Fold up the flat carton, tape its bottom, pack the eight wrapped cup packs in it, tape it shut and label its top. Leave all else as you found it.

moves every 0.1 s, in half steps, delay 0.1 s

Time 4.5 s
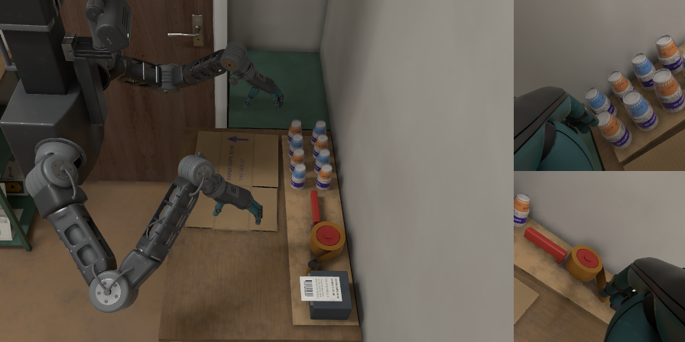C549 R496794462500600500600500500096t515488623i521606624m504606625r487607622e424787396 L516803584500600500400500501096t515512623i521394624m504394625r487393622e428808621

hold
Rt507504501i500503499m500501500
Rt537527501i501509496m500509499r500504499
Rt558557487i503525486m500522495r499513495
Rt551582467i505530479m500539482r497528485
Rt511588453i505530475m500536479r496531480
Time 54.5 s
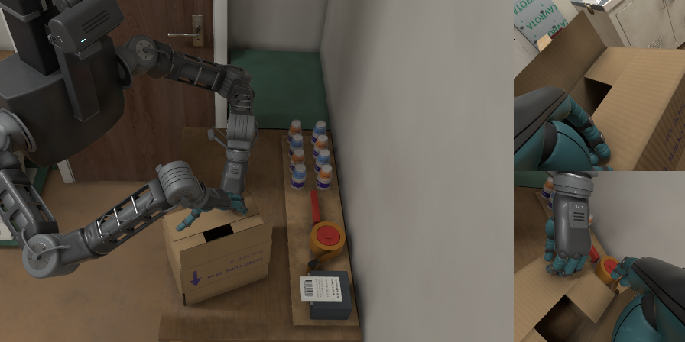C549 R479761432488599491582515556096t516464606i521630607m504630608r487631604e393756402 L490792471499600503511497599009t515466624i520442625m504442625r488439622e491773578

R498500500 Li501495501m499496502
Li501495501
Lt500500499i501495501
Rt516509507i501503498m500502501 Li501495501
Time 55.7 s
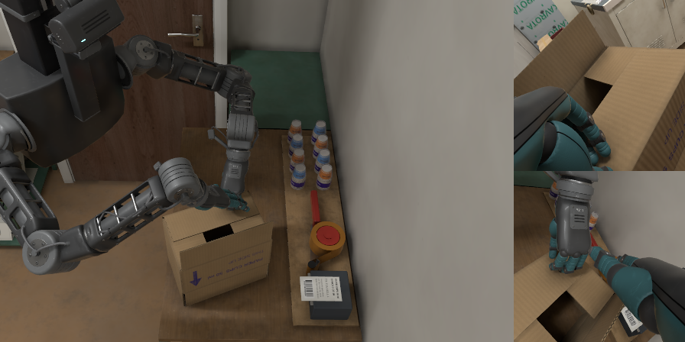C549 R478758431486598490580517558031t561602574i527643598m504652603r483644598e394754402 L490792471499600503511497599010t515466624i521440625m504440625r488439622e491773578

R512498459493484509500m500501499
R525496423484470516500
R534500404481464519500e539422522 L500514502
R540514409481466519500e540410528 Li499496501
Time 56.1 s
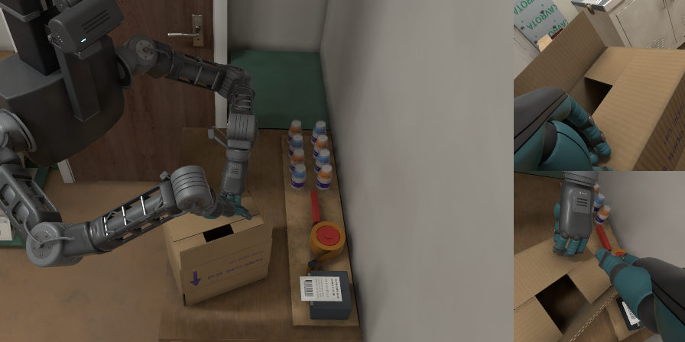C549 R481757420481596481570527566029t556604574i527643597m504653602r483644597e397748403 L490792471499600503511497599010t515466624i521440626m504440626r488440622e491772578

R548542434486476512500e538436534
R550566465e535478537
R528566504498498502500e516514518 Lm500497501e497506504
R500544530500500500500
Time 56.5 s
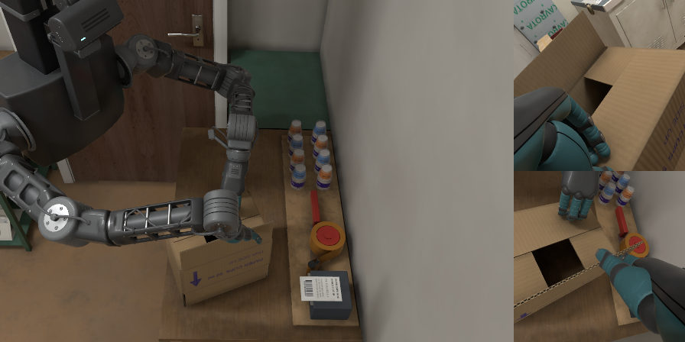C549 R490766408477593471558537573029t556604574i527643597m504653602r483644597e405736410 L490792471499600503511497599011t515466624i521440626m504440626r488440622e490772578

R482528540505496495500 L497516504
R476520539512492490500 L497514504502500500500
R476532539520488487500 Li501495501
R476542537524486485500i504501500 L499514504
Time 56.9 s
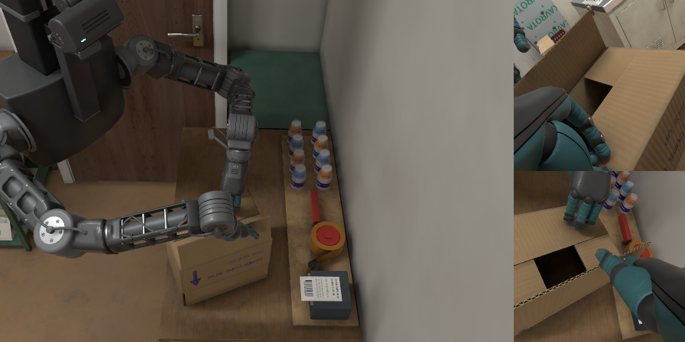C549 R488772416482595475557531576029t556604574i522642598m504653602r483644597e401743407 L490792470498600502511498599009t515466624i520442625m504440625r488440622e490773578

R479552535526484486500i504501500 Lm500497502
R479560531527482484500i506501499 Lt500500501
R482566530529480484500i507500500 Li500495501m500497501
R482568526528478486500i508501499 Lt500495499i500501500m499500500
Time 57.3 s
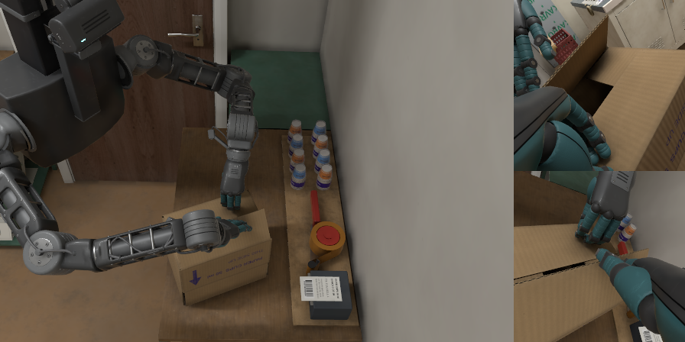C549 R485782422495600491552510585029t556604574i520643597m504653602r483644597e393755402 L490792471499600502512498599009t516466624i521442625m504441625r488440622e490773578

R484568526528478486500i509501498 Lt500493498i500503499m500501500
R484568528530480488500i510501498m501500500 Lt500495499i500502500
R481564534530480488500i510500499m502500500 Lt499498499
R480560538530480488500i511500498m503500500 Li500499500
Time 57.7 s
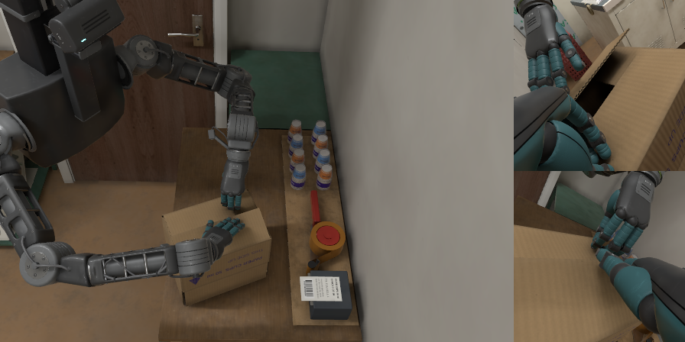C549 R483794428506599513542486590029t556604574i525644597m502654602r483644597e387768403 L490792471499600503511497599006t516464624i521443625m504442625r488440622e490773578

R482556540528480490500 Lt499500499m500499500
R484554540527482492500i503500498m504499502 Lt499500500i500498501
R487550534525482492500i497502498 Lt499498500i500499501
R488548529523484493500i498502497m500499501r502500501 Lt499494499i500501500m500500501
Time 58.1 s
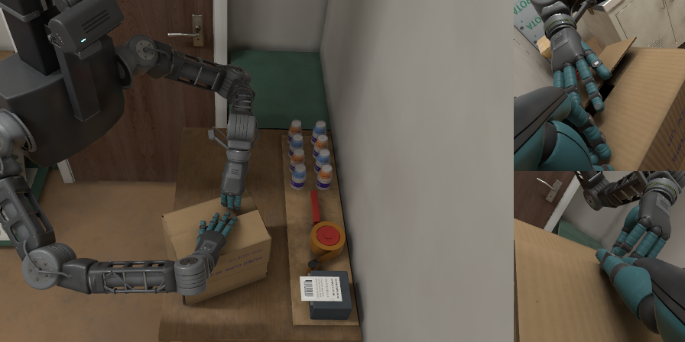C549 R480803436511593534529464589029t556604574i533641599m505654601r480646595e384778407 L490792470499600503511497599006t516465624i521444624m504442624r488440622e490773578

R493540519i495501498r503499502 Lt500493498m500501500
R495532509504494501500i496501499m499500500r503498503 Lt499495499
R497520504i497502498r501498503 Lt500499500i500499501m500500501
R498516502t502499501i497501498r500499502 Lt499502501i500497501m500498501
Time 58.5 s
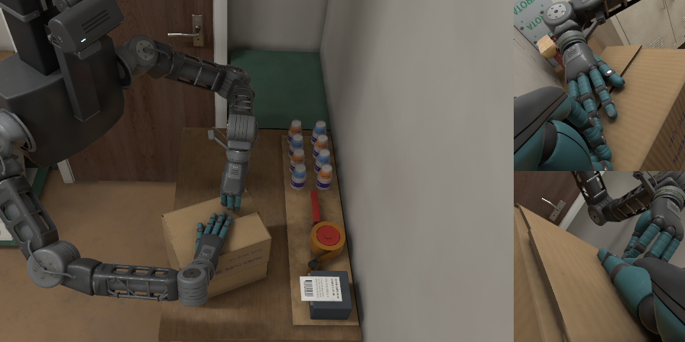C549 R479809440511589544522455586028t554605574i528643598m505654602r483646596e385782411 L490792470499600503511498599001t516460623i521445624m504443624r488440622e490773578

Ri497500499m499500500 Lt499503501
Ri497498502 Lt499504501i500496501
Rt502498501i498500499r500497503 L499508506
Ri498500498r500496503 L499488506t499505501
Ri498500498m500499501r500497502 L505466507502494500500i500496501m500498501
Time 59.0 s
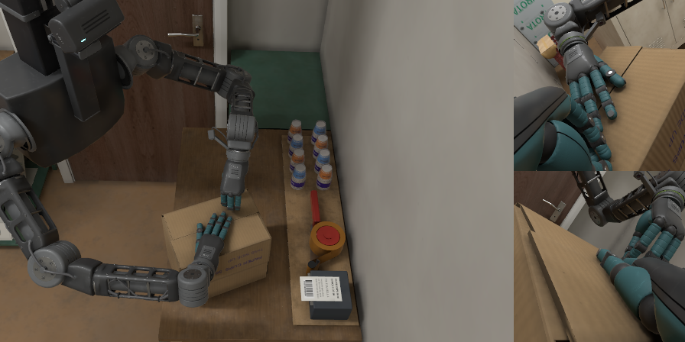C549 R479809440511589544522455586029t554604574i527643597m504654601r483645597e385782411 L490792470499600503511498599001t516460623i521445624m504443624r488440622e490773578

Rt502499500i498500497r499500500 L531460511500474500500t500507501i500494501m500495501r500496500
Ri498500497r499499501 L562472517500452498500t500513501i500488501m500488501r500490500
Ri498499499r499499501 L579484526500440498500t500517500i500484500m500486500r500490500
Ri499500498 L583484524498436498500t500514500i500487500m500487500r500489500
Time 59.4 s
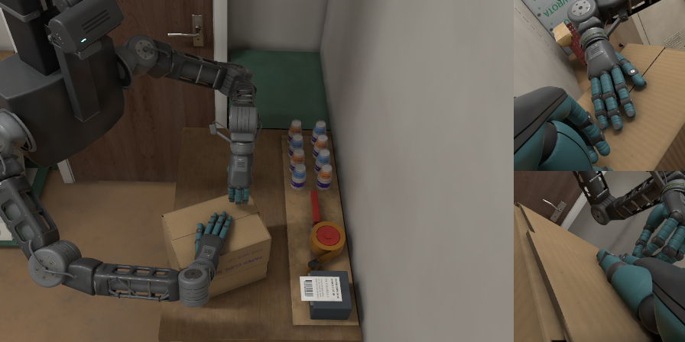C549 R479809440511589544522455587030t554604574i526644596m504654601r483645597e385782411 L494786472498600503500497600012t515466624i521439625m504439625r488438622e492770579

Rt502499501i501499502 L589488525498436498500r500492500
Ri501499503m500498502 L595490526500436498500
Rr499498502 L603494529500438498500
Ri501498504 L609500532500438498500
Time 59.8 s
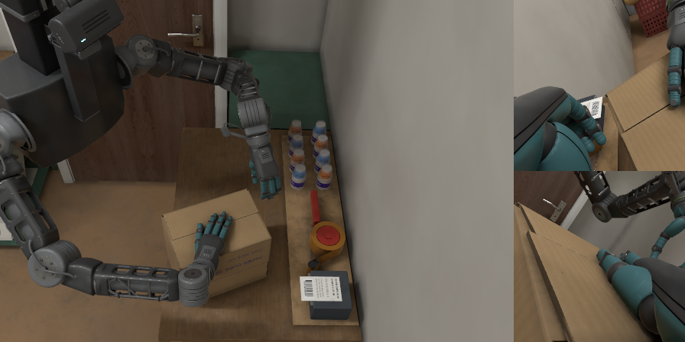C549 R479809440511589544522455587030t555604574i526644595m504655601r482646596e385782411 L515783477498600502451498587043t515482624i521424625m504424625r488424622e492767582

Rt502499500i501499502m501498503r500498503 L609518532500436498500
Ri502499501m501497503r500499502 L605536529500436498500
Ri502500500r500498503 L595564526500440498500
Rt504499501 L583590524500442498500e494522483
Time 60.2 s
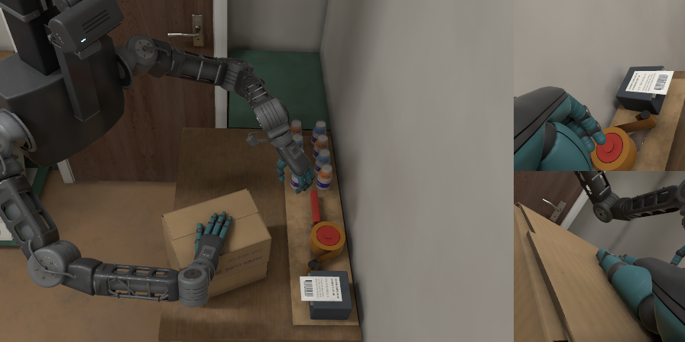C549 R479809440511589544522455586030t555604574i526644596m505654601r482645597e385782411 L537786483498600501418498557044t515483624i521424625m504424625r488423622e493767580

Ri501499501 L572610521500446498500e493526479
Rt502499501i500499501m500497504 L564616517500450498500
L562618517500450498500
Ri500499502 L556612516500454498500
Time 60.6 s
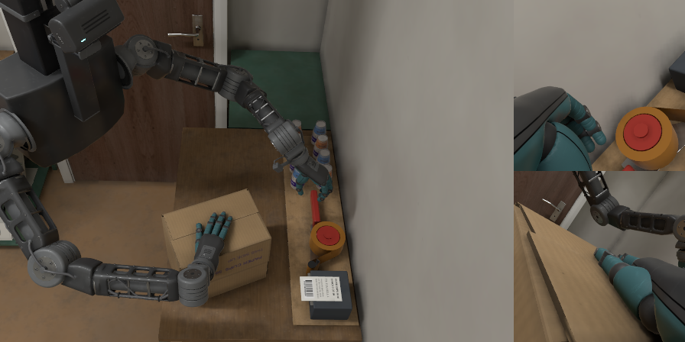C549 R479809440511589544522455586031t558603574i528644596m505654601r482645597e385782411 L552802486499600500404499526044t515483624i521424625m504424625r488423622e491772575

Rt501499500 L535576511500470498500
Ri500499501r499497503 L512532504
Rt500500501i499496503
Ri499498501
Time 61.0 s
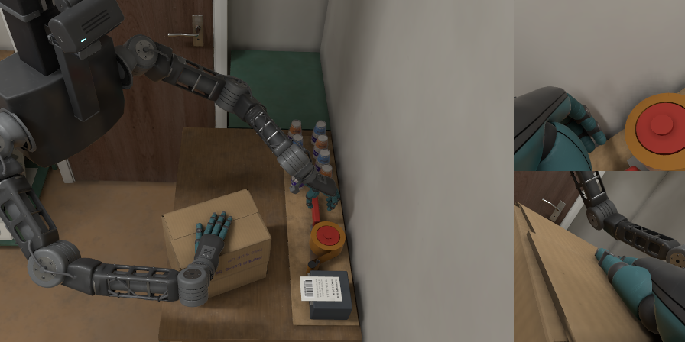C549 R479809440511589544522455586030t556604574i527644597m505654602r482645597e385782411 L562820489500600500400500500044t515483624i521424625m504424625r488423622e490777569

Ri499499500
Ri500500499 L498502500
Ri500500499 L498502500
Ri500500498r500499501 L498504500
Rt499500500i500500498
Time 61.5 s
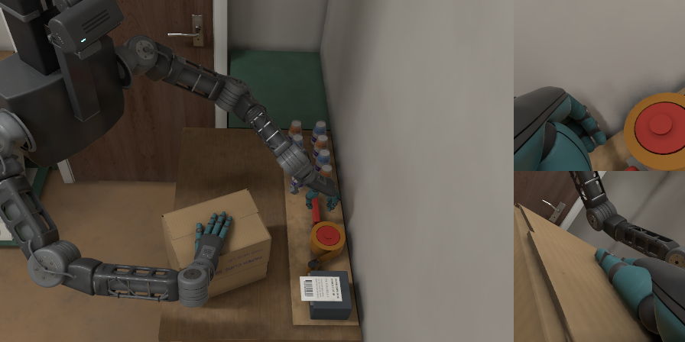C549 R479809440511589544522454586029t556603575i527643598m504653602r482644598e385783411 L561820489500600500400500500044t515483624i521424625m504424625r488423622e490777569

Ri500500498
Ri500500497m500498502
Rt499500500i500501496r500499501
Ri500499498 L498518500
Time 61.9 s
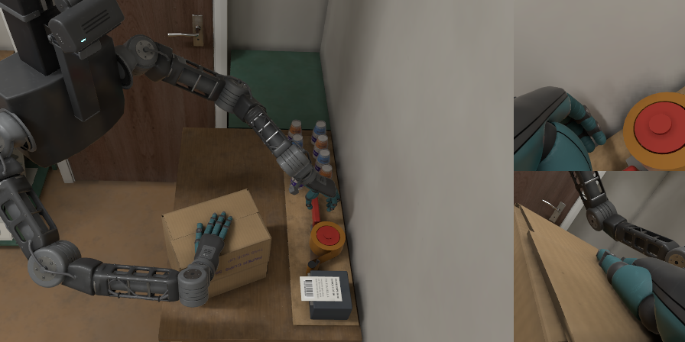C549 R479809440511589544522454586029t555604574i527644597m504653602r482645598e385782411 L561821489500600500400500500044t515483624i521424625m504424625r488423622e490777569

Ri500500497 L500548500
Ri500499502 L498570500
Rt501500501i500500502r500498502 L498570500
Ri500499503 L498558498
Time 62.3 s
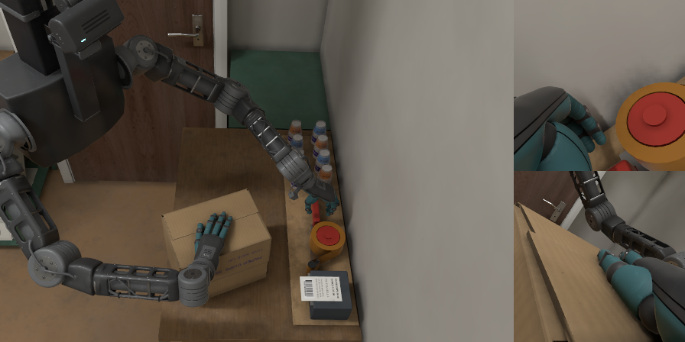C549 R479809440511589544522455587029t554604574i527643594m504654601r482645597e385782411 L562828489500600500400500500044t515483624i521424625m504424625r488423622e488780568

Ri500500501 L500550502
Rt501499500i500500501r501498503 L500538502
Rt501499500m501497504r501497504
Rt501499500i500499502r501498503 L500504500
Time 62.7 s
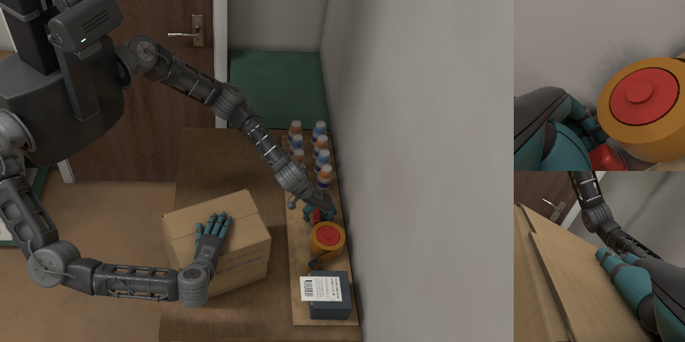C549 R479809440511589544522455586030t556604574i527644596m504654601r482645597e385783411 L561839489500600500400500500044t515483624i521424625m504424625r488423622e486783566

Rt500500501m501496504
Rt502499501m500497502 Lt500494500i500505500m500505500r500505500
Rm500497502
Rt500499500m500497503 Lt500494500i500505500m500505500r500505500
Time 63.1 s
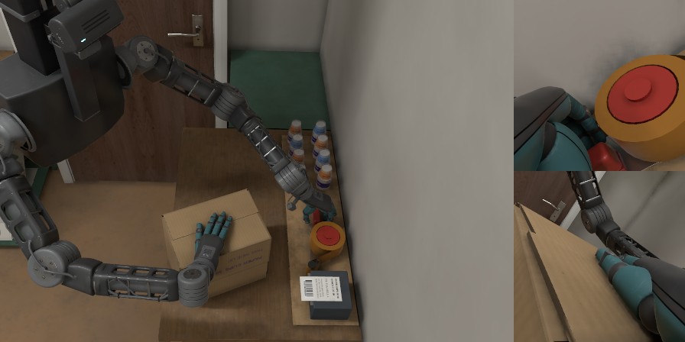C549 R479809440511589544522455586030t556604574i527644596m504653602r482645597e385783411 L562839488500600500400500500042t515482624i521425626m504424625r488424622e486783566

Rm500496505r500498502 Lt500496500i500505500m500505500r500505500
Lt500496500i500505500m500505500r500505500
Rt503499500 Lt500496500i500505500m500505500r500505500
Rt504498500m500497504 Lt500496500i500506500m500505500r500505500
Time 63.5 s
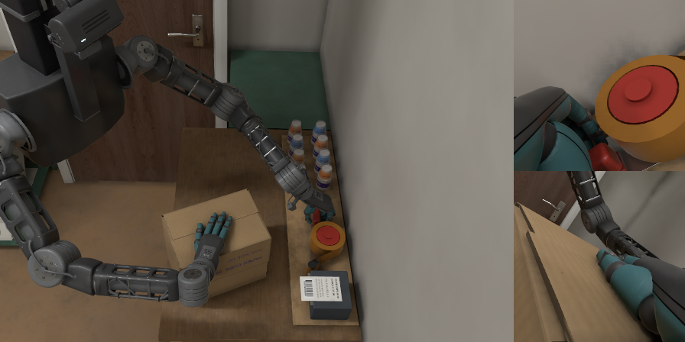C549 R479809440511589544522455586030t554604574i527644597m505653602r483645597e385782411 L562839488500600500400500500030t515476624i521431626m504430625r488430622e486783566

Rt503499500 Lt500496500i500506500m500505500r500505500
Rt501499501 Lt500496500i500506500m500505500r500505500
Rt501500501m500497503 Lt500501500m500505500r500505500
Rt500500501 Lt500499500i500502500m500501500r500506500
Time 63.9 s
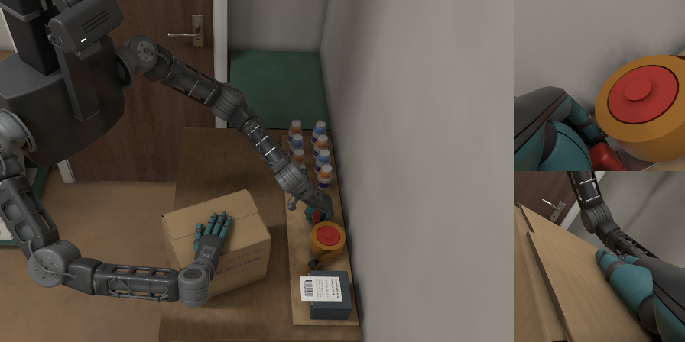C549 R479809440511589544522455586030t556603574i527644597m505654602r483645597e385782411 L562839488500600500400500500019t515472625i521438626m504437626r488437622e486783566

Rt498500500 Lt501485496i499508497m500503498
Rt495501500m500497503 Lt503471490i499514495m500506497r500503499
Rt495501500 Lt504462484i499519492m500509496r500505498
Rt500500501 Lt504464484r501506498
Lt504464484i499520492m500510496
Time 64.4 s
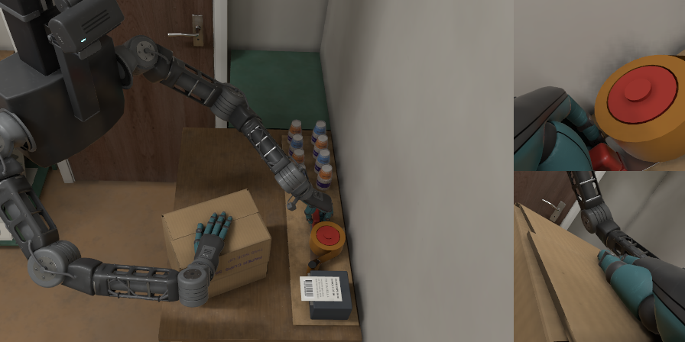C549 R479809440511589544522455586029t552604574i527644597m504653602r482645597e385782411 L561839488500600500400500500016t515471624i521440625m504440625r487440622e486783566

Rt501500500 Lr501506498
Rt498501500
Rt497501500 Lm501509496
hold
Rt496501500
Rt498500500i501499501m501497504
hold
Rt500500501 L500500502
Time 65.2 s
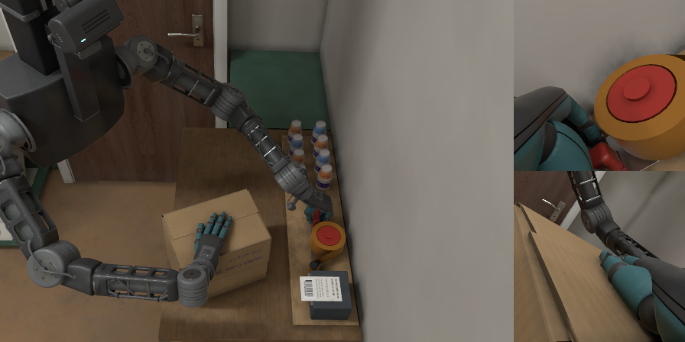C549 R479809440511589544522455586029t551605574i527644596m504654602r482645597e385783411 L562839488500600500400500500016t516471624i522440626m504440625r488440622e486783566

Ri500498501
Rm500497503 Lt502465484
Rt498500501
Rt499500500i500497502m501497503
Ri501498502r501498503
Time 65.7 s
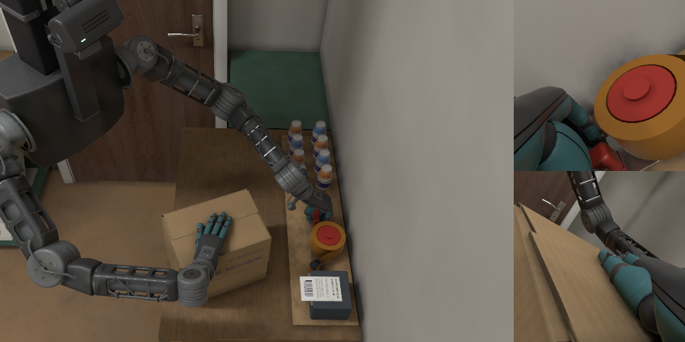C549 R479809440511589544522455586028t552605575i527643596m504654602r482645597e385783411 L561839489500600500400500500016t516471624i522440626m504440625r488440622e486783566

Rt499500500i500498503 Le493510495
Rt498500501i500499502r501498502 Le482526487
Rt497501501i500498503 L500502502e473538480
Rr501499501 Le467542475
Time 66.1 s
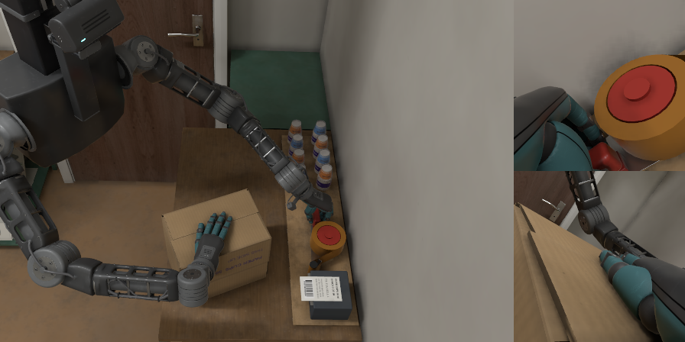C549 R479809440511589544522455586028t551605574i527643597m505653602r483645598e385782411 L562839489500600500400500500016t516470624i522440626m504440625r488440622e484785565

Rt499500500r501497502 Le468540473
Rt498500500 Le466536469
Rt499500500 Le464534467
Rt502499500r500496503 L498502502t502465485r501507497e465532463
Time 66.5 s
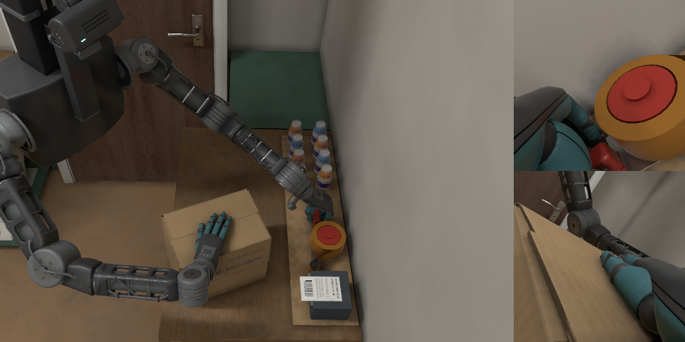C549 R479809440511589544522454586027t549606574i527643597m505653602r483644597e385783411 L562839489500600500400500501016t516471624i522440626m504440625r488440622e478793560

Rt502499500r500497503 L498504502e465530461
Ri499498503 Le476518472
hold
Rt501500500i499499502r500498502
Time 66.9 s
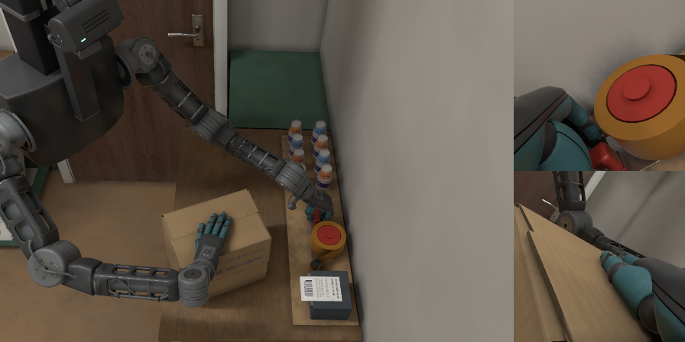C549 R479809440511589544522455586028t550605574i527643597m505653602r483644597e385782411 L562839488500600499400500501016t516471624i522440626m504440625r488441622e471799553

Rm500497503r500498503
Rt500500501i499499501
Ri499497503 L498500502504500501500
Rr500497503 L498482500516502500500
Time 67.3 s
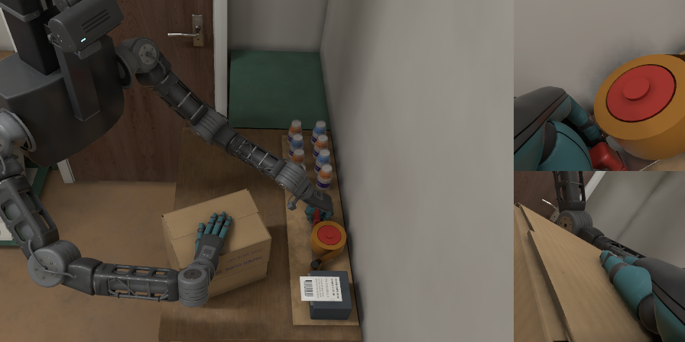C549 R479809440511589544522455586028t551606574i527644597m504653602r483644598e385782411 L562839488500600500400500500016t516471624i522440626m504440625r488441622e471799553

Rt501499500i500499501r500498503 L499456496530506500500
Rt502499500i500499501m500497504r500498503 L501434490540514502500
L504426488544522504500
Rt501500500r500498502 L501436490540528504500
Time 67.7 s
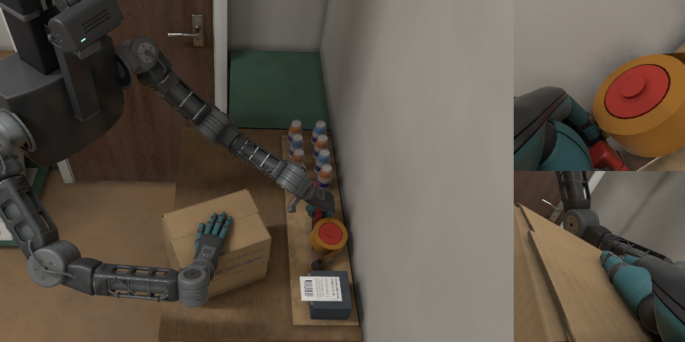C549 R479809440511589544522454586028t550605574i527643597m504653602r483645598e385782411 L562832488500599517400500505015t517470624i522439626m504440625r488441622e475795549

Rm500497503 L501450492532530501500t500466485i498522490
Rm500498503 L501462496528530500500
Rt501499500r499499502 L501460494524530499500
L499458494523534495500
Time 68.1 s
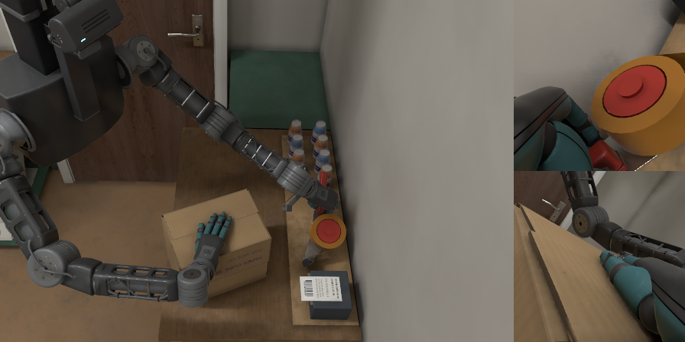C549 R479809440511589544522454586028t550606574i526643597m504654602r482645598e385782411 L562820488506590543404494526015t517469624i518438626m504440625r488442622e480788545

Rt503498500m500498502 L495456493524542489500
Rt503499501 L493456495524546485500t499467485i502523490r500504498
Rt502499501m500497503 L493454495522546485500
Rm500498502r500495505 L491450495518546484500
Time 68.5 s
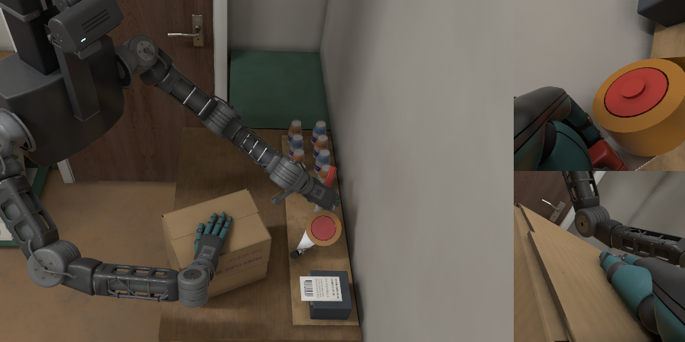C549 R479809440511589544522454586028t552605574i527643597m504653603r482645598e385782411 L562810487527581552415495552015t517470624i522438626m504440625r488442621e482787549

Rt499500500m500498501r500498501 L488448496515546482500
Rr500496504 L488446498511544481500t499466485i496520491
Rm500499500r500499500 L488444498511544481500
L488446498511544481500
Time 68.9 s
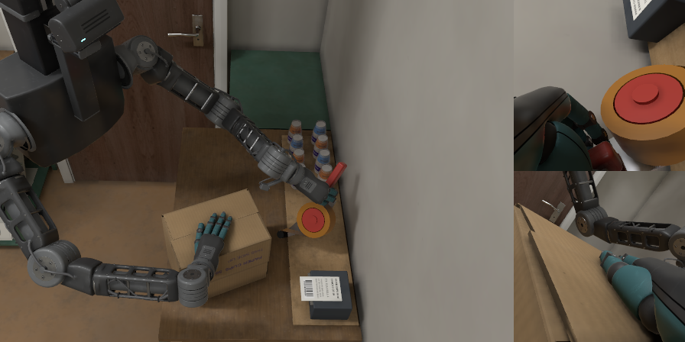C549 R479809440511589544522454586028t550605574i526643597m504653603r482644598e385782411 L561800486553570548435498576016t515470624i524440626m504440625r488440621e483787560

Rm501499499r500500499 L488446498511544481500
Rm501500498 L486442500507550479500
Ri500499500m501501497 L486438502503556476500
Rm500501496r501501500 L483434504501560476500
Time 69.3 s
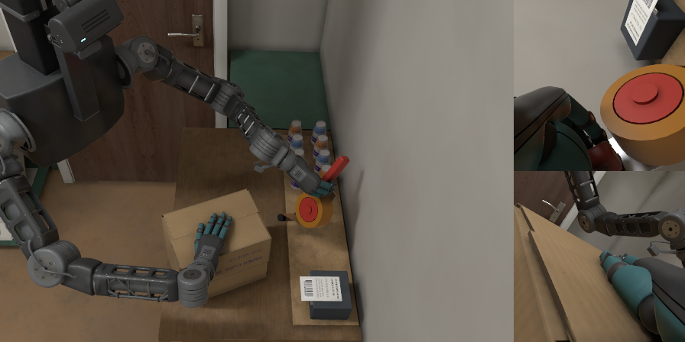C549 R479809440511589544522454586028t550605574i526643597m504653603r482644597e385782411 L559788485576557530464499593016t515470624i524440626m504439625r488440621e484784572

Ri501499501m500502495 L484434502501560476500e504446596
Ri500498502m500502495r501500501 L486432502502560474500t501466485i496521491m500509496e505434592
Ri500498502m500501498r500498503 L487434504501558476500e502426583
Rm500498503 L493430503498540484500e505438551
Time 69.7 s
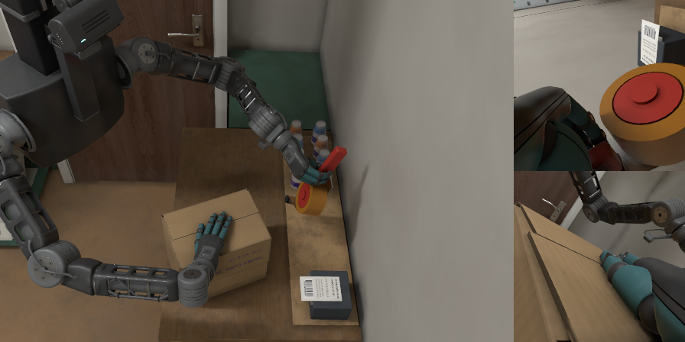C549 R479809440511589544522455586029t550605574i527644596m504656597r483646596e385783411 L556775484591541495505500600016t514470624i521439625m504439625r487439622e485774591

Ri501500501r500497503 L496424501497518493500
Rm500497504r500497503 L477414489490516501500
Rm500499502 L451404479479526505500
Ri500498503m500499502 L433404474473536506500
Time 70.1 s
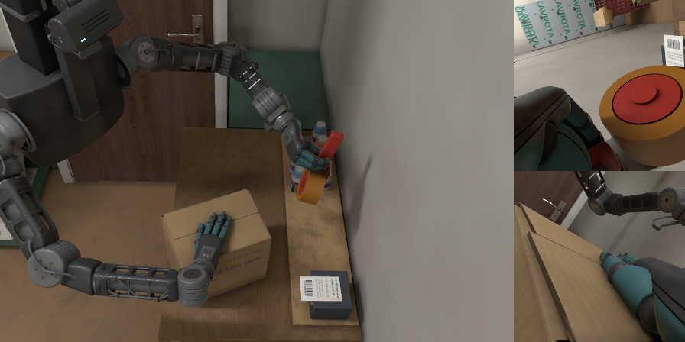C549 R479809440511589544522455587029t551605574i527645596m504654600r482646597e385782411 L553759482590537477523503597016t514470624i520439625m504439625r487440621e487764598

Rm500497504 L425410471471538506500
Ri500498502m500499502 L418422464469540506500
Rm500498503 L409434458469542506500
Rm500499502r500497503 L401450455469542506500
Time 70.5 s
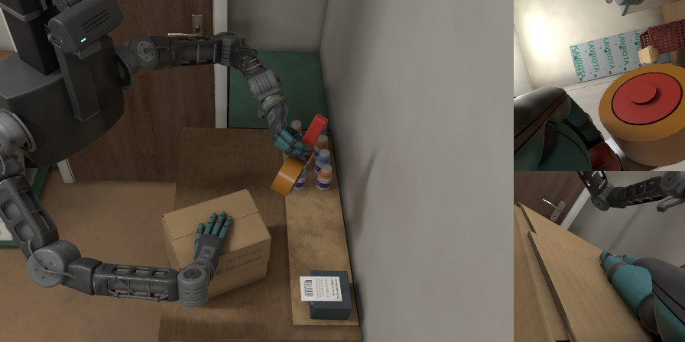C549 R479809440511589544522455586029t551605574i527644596m504654601r482645597e385782411 L536742475578532447548523585016t514470624i520440625m504439625r487440621e487757603

Ri500498503 L397462455469542506500
L396470451469540506500
Ri499498503m500498502 L400472451471540506500t504465485i500520492r501507497
Ri499497503 L415480457469544506500
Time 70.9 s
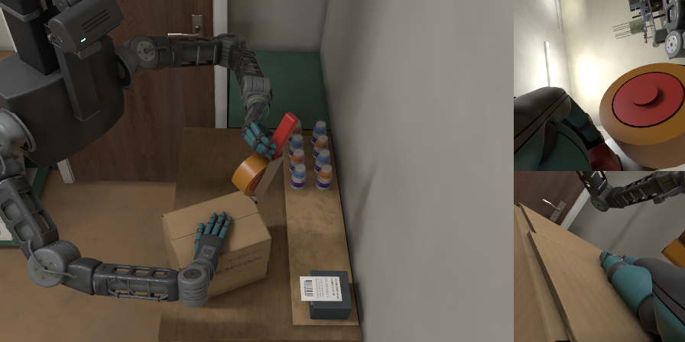C549 R479809440511589544522455586029t551605574i527644597m504654601r482645597e385782411 L514734464558521421568541561016t513471624i520441625m504439625r487439622e487758602

Ri499498502 L438486469469544506500
L466492485477530505500
Ri500499501
Ri500498501 L500498500498502502500
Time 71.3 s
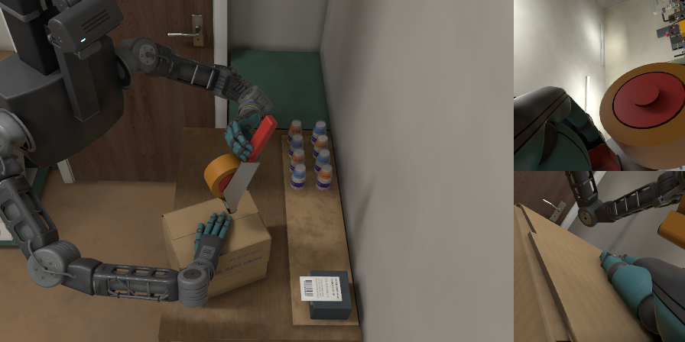C549 R479809440511589544522455586029t550605574i527644597m504654601r482645597e385782411 L502730459536507407579551535016t513471624i520441625m504439625r487439621e483780587

Rm501498503
Rt500500501i500497502r500497503 Lt506464485i500518492r501507497
Ri500497503m501498502
Rm501495505
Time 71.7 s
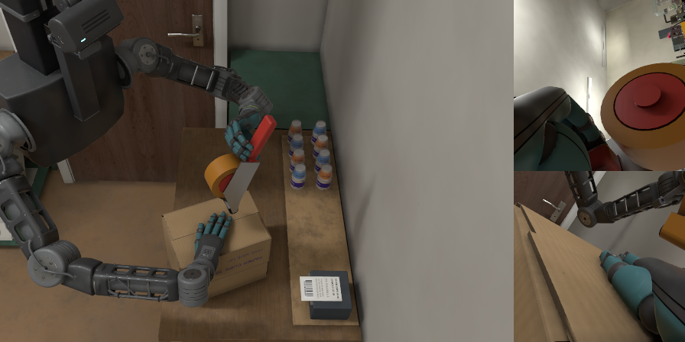C549 R479809440511589544522455586028t551605574i527643596m504654602r482645597e385782411 L502730458536507407579551534016t513471624i522441625m504439625r488438621e483781586

Rm501496504r500497504 L480502495498504500500
R498516500t498500500m501498502r501496504 L444506484496514497500
R498518500r501497504 L409510471497522495500t507464485i497516493m500508497r500506497
Rt500499500r500498503 L396510465497524493500
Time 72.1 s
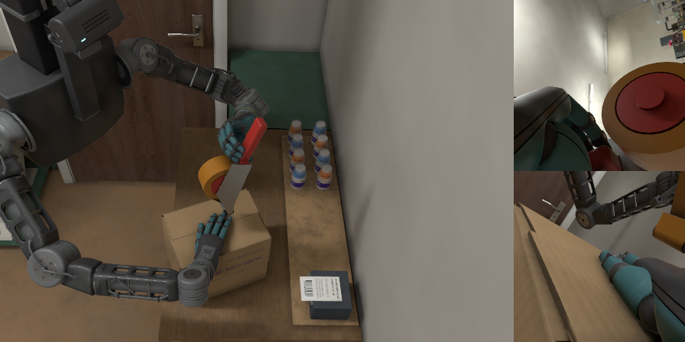C549 R479809440512589544522454586028t550605574i527643597m505654602r482644598e385783411 L495731456531505405581551529016t512472624i523442625m504440625r488438621e482783584

Rt501500500 L396508465499518490500e504508472
L396508465502512486500t508463484m501508497r501505498e518484484
Ri499498503m500497503r500498502 L396510465506504485500e531462492
L402514468508500487500e539446496
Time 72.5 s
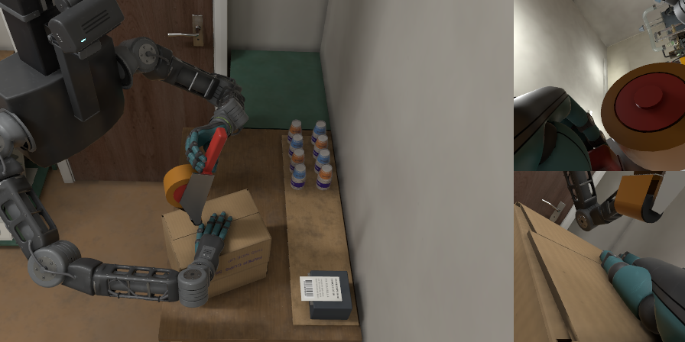C549 R479809440511589544522454586028t551605574i527643596m505654601r482645597e385783411 L473733449520503402588543520016t513472624i521442625m504440625r488438621e483785579

R498516500m500497503 L411516473508496489500e537444493
Rr500497503 L430520482505492497500e516478486
Ri499498503m500497503 L443524488502490502500e483536475
Rm500497504 L453528491501490506500e451584463
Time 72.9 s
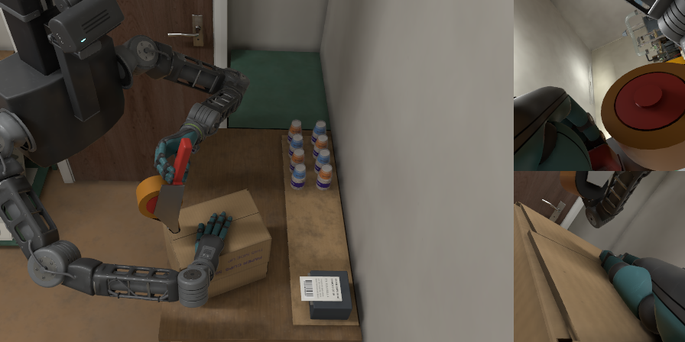C549 R479809440512589544522454586028t551605574i527644596m505654601r482645597e385783411 L457737445525506403590537525016t513471624i521441625m505439625r488438621e489776577

Rt500499501r500497503 L457528492503488508500t509463484r500504498e433598458
L461544488503486507500e422594464
Rm500496504 L462566482503486505500e415586475
L471584478504490499500e430562496
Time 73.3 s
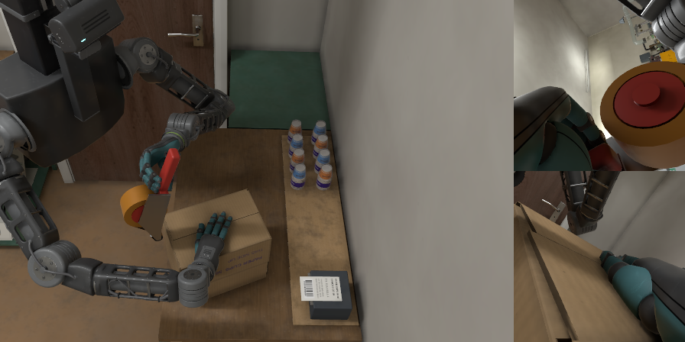C549 R479809440511589544522454586029t550605574i527644597m505654602r482645597e385783411 L449745442532509406586540533016t515471624i521441625m505439625r488438620e477794570

L483588475505496495500e462528509
Rt501500500i500498502r500497504 L500566472512500473500t507464484i498519492r500503499e520482499
L511536467522504447500e570442474
L516510476527510427500
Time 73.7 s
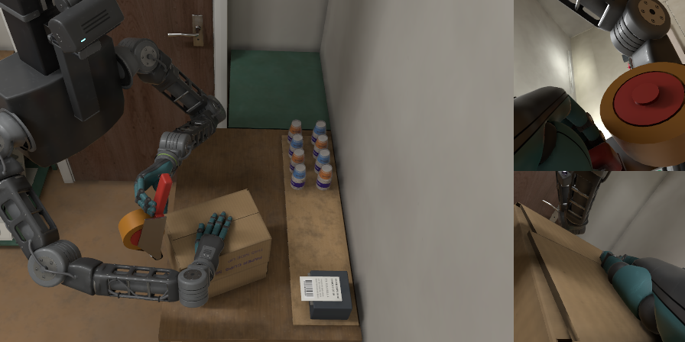C549 R479809440511589544522454586028t550605574i526644597m504653601r482645597e385782412 L446760437536510407589526538016t515471624i520440625m505439625r488438620e469800570

Rr500497503 L513504492527516425500
L510502503525520423500
L505500505526518419500t500468486i502525490m500509497r500500501e565400471
L504496503521514428500t496471487i502527489
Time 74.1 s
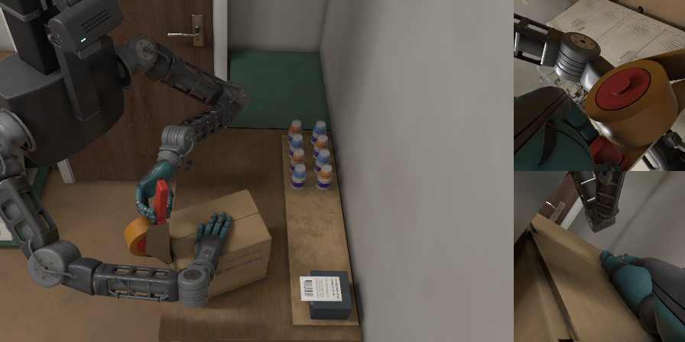C549 R479809440512589544522454586028t551605574i526644597m504653602r482645597e385782411 L448762435531507405591469527013t524466623i518435626m504441625r488441619e488780564

Rm500496504 L504494503514508447500t490473487i500527489m500506497
L508494503508504471500t482472488i494526490m500502498r500501500
Rm500496505 L506496503504500486500t479473488r500502500
Ri501497503m500495506 Lt481475488i503529488m500503498
